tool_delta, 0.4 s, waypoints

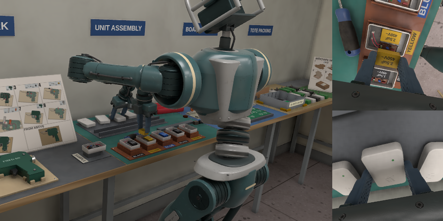R -198 591 1687, -27 92 29, -72 0 -70, 54. L -47 526 1372, 5 100 6, 69 1 -72, 37. Base. Camera 618, 3 30 95, 100 -9 0

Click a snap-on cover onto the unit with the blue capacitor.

R498477450500500500492 L539500505500500500494
